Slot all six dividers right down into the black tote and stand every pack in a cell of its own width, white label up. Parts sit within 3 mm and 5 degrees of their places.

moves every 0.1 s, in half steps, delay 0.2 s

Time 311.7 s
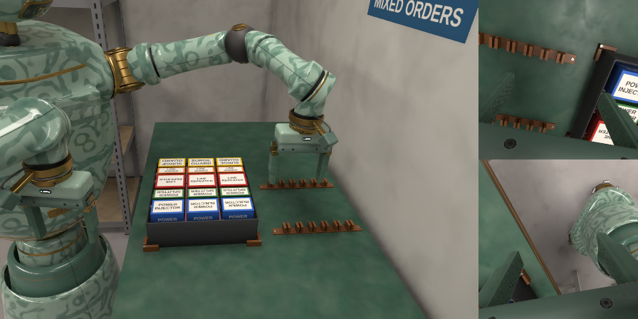C529 R424609367500600500400500506086e378566312 L532602409499600500401499488097e501541474

hold
hold
hold
hold
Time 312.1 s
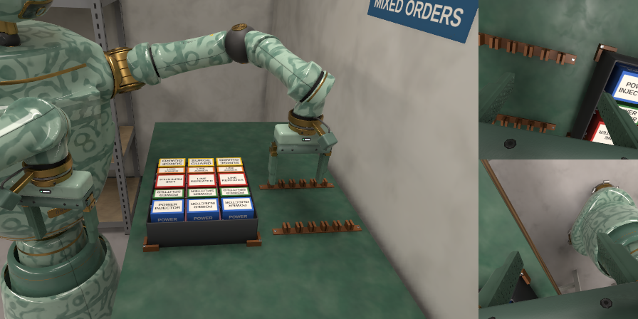C529 R424609367500600500400500506086e378566312 L532602408499600500401499488097e501541474

hold
hold
hold
hold
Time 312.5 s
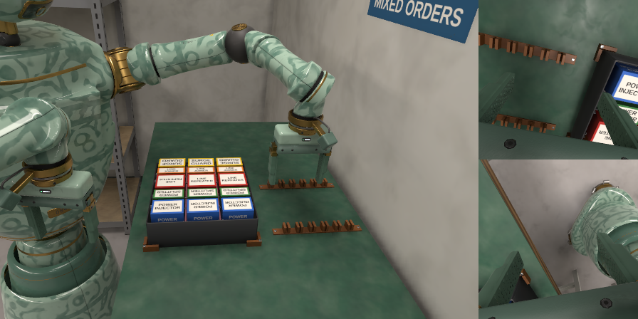C529 R424609367500600500400500506086e378566312 L532602408499600500401499488097e501541474

hold
hold
hold
hold
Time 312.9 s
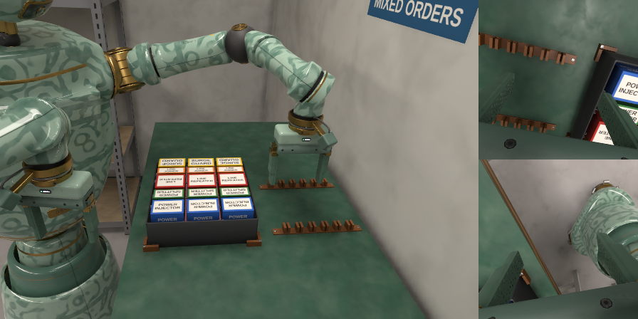C529 R424609367500600500400500506086e378566312 L532602408499600500401499488097e501541474

done
